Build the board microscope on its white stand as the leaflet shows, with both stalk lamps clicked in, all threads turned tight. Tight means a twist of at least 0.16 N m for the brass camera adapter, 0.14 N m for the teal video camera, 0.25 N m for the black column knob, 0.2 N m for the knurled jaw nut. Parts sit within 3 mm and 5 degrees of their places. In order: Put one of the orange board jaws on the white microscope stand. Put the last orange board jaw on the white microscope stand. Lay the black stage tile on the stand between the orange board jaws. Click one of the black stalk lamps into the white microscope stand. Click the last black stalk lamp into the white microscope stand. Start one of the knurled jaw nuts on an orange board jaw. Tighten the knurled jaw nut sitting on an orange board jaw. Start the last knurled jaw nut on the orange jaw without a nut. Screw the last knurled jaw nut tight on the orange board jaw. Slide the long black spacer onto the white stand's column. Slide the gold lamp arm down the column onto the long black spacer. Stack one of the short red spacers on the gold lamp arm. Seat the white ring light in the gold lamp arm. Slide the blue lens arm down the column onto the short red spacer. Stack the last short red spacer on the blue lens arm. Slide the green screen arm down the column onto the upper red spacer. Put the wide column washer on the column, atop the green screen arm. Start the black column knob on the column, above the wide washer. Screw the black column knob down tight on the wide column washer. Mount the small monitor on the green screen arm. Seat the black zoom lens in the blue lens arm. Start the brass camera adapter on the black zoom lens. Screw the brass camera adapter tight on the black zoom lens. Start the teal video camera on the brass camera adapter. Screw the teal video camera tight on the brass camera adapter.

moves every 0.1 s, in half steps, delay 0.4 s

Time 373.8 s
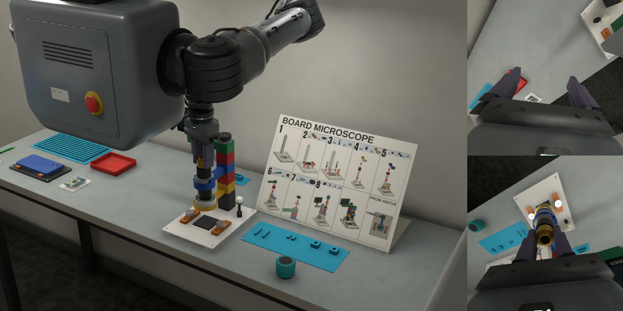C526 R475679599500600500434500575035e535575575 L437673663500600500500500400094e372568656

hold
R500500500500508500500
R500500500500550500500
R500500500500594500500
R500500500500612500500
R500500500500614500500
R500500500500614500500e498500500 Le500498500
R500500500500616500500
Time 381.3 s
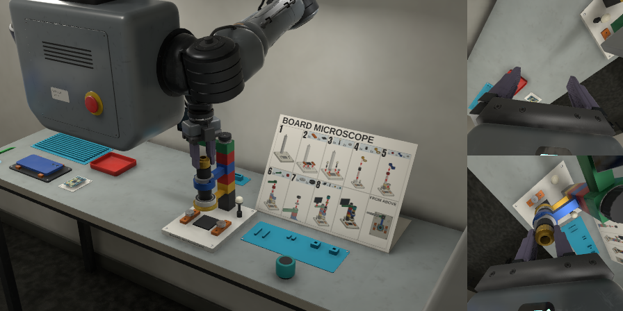C526 R475679599500600501591500542036e531567577 L437673663500600500500500400094e372568656

R502502500500610500500
R502502500500612500500
R502500500500612500500e507524495 Le500502500
R502502500500610500500e504508497
R502502500500610500500e498496500 Le500500500
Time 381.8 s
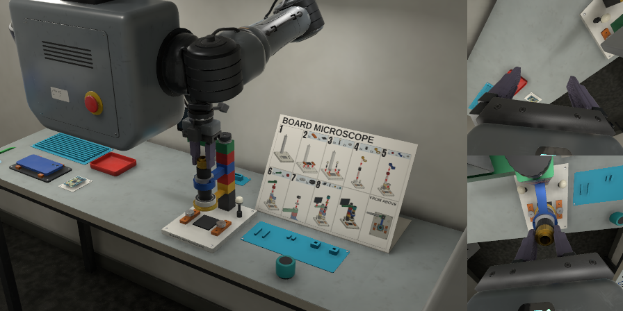C526 R475679599500600500581500441036e535575576 L437673663500600500500500400094e372568656

R502502500500610500500
R502502500500610500500e502504500 Le502500500
R502502500500612500500e500494500
R502502500500612500500
R502502500500610500500e506518497
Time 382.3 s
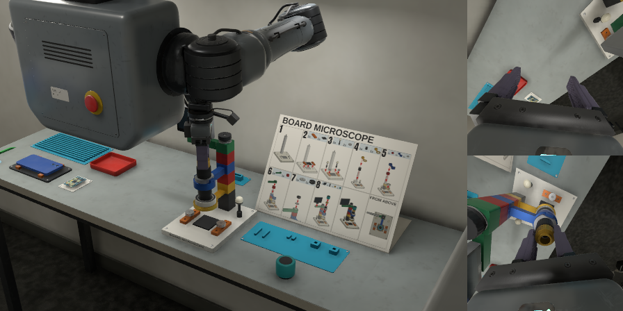C526 R475679599500600500487500401036e537579575 L436673663500600500500500400094e372568656

R500502500500604500510e500494502
R500502500500570500509
hold
R502502500500464500500
R502502500500412500500e491472505
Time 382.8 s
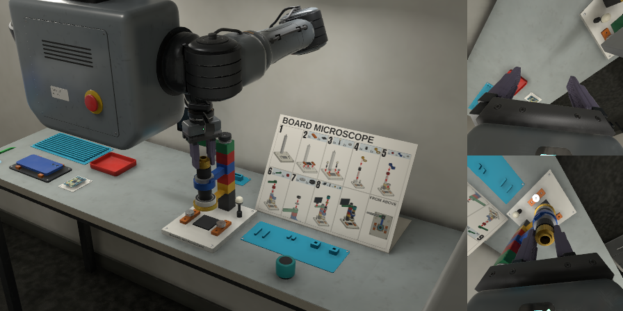C526 R475679599500600500407500463036e537582574 L437673663500600500500500400094e372568656

R502502500500390500500
R502502500500386500500
R498498500500386500500
R498498500500388500500e485468506
R500500500500388500500
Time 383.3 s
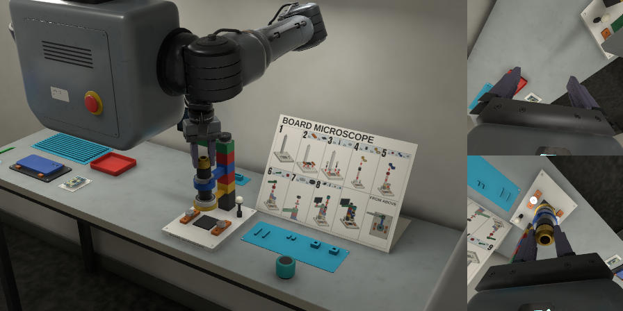C526 R475679599500600500407500463036e536578575 L437673663500600500500500400094e372568656

R500500500500388500500
R500500500500388500500e482468504
R500500500500388500500
R500498500500388500500
R500498500500390500500e477470505
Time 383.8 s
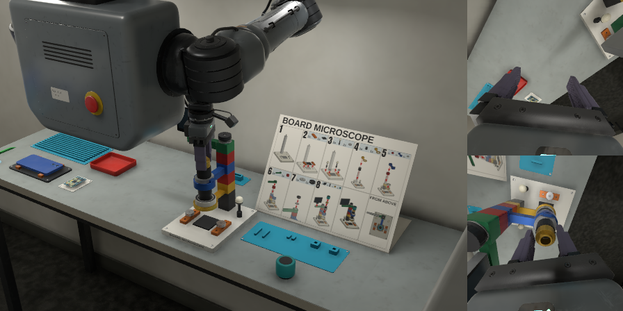C526 R475680599500600500500500400045e532569577 L437673663500600500500500400094e372568656

R500500502500390500500
R498500500500388500500e476466503
R500500500500388500500
R500500500500388500500
R500500500500388500500e472470502
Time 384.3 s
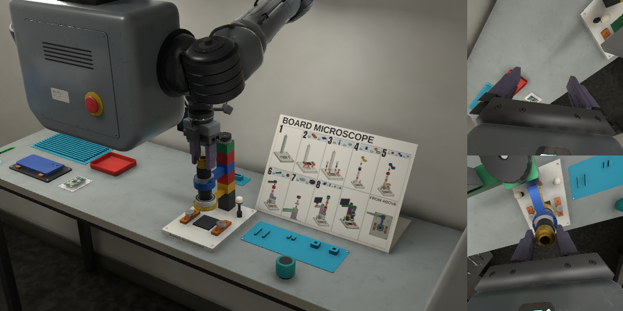C526 R475679599501600500588499453045e526561578 L437673663500600500500500400094e372568656

R500500498500388500500e484480500
R500500500500388500500e494496501
R500500500500390500500e502500500
R500500500500390500500e500498500
R500500500500388500500e500500500
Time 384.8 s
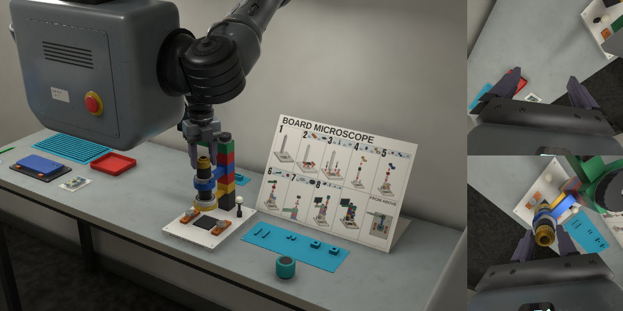C526 R475679599500600500589499546045e520554579 L437673663500600500500500400094e372568656

R500500500500388500500e498500500
R500500500498388500479e494492499
R500500500498388500500
R500500500500398500500
R500500500500436500500
